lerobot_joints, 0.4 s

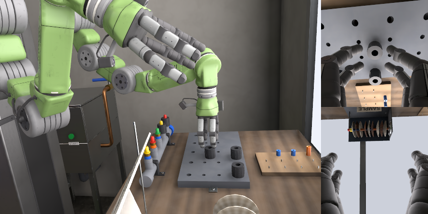R joints 30 -4 55 99 67 -123 -62, 568 -363 367, 82 0 -57, 0 100 0, 126, tips 18 -74 147, 18 74 147, -18 74 147, -18 -74 147. L joints -19 24 23 59 130 134 54, 572 25 61, -1 0 -100, 10 100 0, 41, tips 18 29 147, 18 -29 146, -18 -28 147, -18 28 147. Torso joints 724. Base. Camera 613 -794 409, -22 94 -26, 97 20 -10
{"right_j1.pos": 30.4, "right_j2.pos": -3.8, "right_j3.pos": 55.4, "right_j4.pos": 99.4, "right_j5.pos": 67.1, "right_j6.pos": -122.6, "right_j7.pos": -62.1, "right_grip.pos": 100, "right_thumb_x.pos": 18.4, "right_thumb_y.pos": -73.8, "right_thumb_z.pos": 146.7, "right_index_x.pos": 18.4, "right_index_y.pos": 73.7, "right_index_z.pos": 146.7, "right_middle_x.pos": -18.4, "right_middle_y.pos": 73.7, "right_middle_z.pos": 146.7, "right_ring_x.pos": -18.4, "right_ring_y.pos": -73.7, "right_ring_z.pos": 146.7, "left_j1.pos": -19.4, "left_j2.pos": 24.2, "left_j3.pos": 22.7, "left_j4.pos": 58.7, "left_j5.pos": 129.9, "left_j6.pos": 134.4, "left_j7.pos": 53.8, "left_grip.pos": 33, "left_thumb_x.pos": 18.1, "left_thumb_y.pos": 28.6, "left_thumb_z.pos": 146.6, "left_index_x.pos": 18.4, "left_index_y.pos": -28.7, "left_index_z.pos": 146.4, "left_middle_x.pos": -18.4, "left_middle_y.pos": -28.4, "left_middle_z.pos": 146.6, "left_ring_x.pos": -18.4, "left_ring_y.pos": 28.3, "left_ring_z.pos": 146.5, "t1.pos": 723.6, "forward.pos": 0.0, "left.pos": 0.0, "turn_left.pos": 0.0}

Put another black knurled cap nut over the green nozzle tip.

{"right_j1.pos": 30.3, "right_j2.pos": -3.7, "right_j3.pos": 55.3, "right_j4.pos": 99.3, "right_j5.pos": 67.1, "right_j6.pos": -122.6, "right_j7.pos": -62.1, "right_grip.pos": 100, "right_thumb_x.pos": 18.4, "right_thumb_y.pos": -73.8, "right_thumb_z.pos": 146.7, "right_index_x.pos": 18.4, "right_index_y.pos": 73.6, "right_index_z.pos": 146.7, "right_middle_x.pos": -18.4, "right_middle_y.pos": 73.6, "right_middle_z.pos": 146.7, "right_ring_x.pos": -18.4, "right_ring_y.pos": -73.6, "right_ring_z.pos": 146.7, "left_j1.pos": -19.1, "left_j2.pos": 24.6, "left_j3.pos": 21.2, "left_j4.pos": 59.4, "left_j5.pos": 131.1, "left_j6.pos": 133.2, "left_j7.pos": 60.5, "left_grip.pos": 33, "left_thumb_x.pos": 18.1, "left_thumb_y.pos": 28.6, "left_thumb_z.pos": 146.6, "left_index_x.pos": 18.4, "left_index_y.pos": -28.6, "left_index_z.pos": 146.3, "left_middle_x.pos": -18.4, "left_middle_y.pos": -29.0, "left_middle_z.pos": 146.7, "left_ring_x.pos": -18.4, "left_ring_y.pos": 28.3, "left_ring_z.pos": 146.4, "t1.pos": 723.6, "forward.pos": 0.0, "left.pos": 0.0, "turn_left.pos": 0.0}
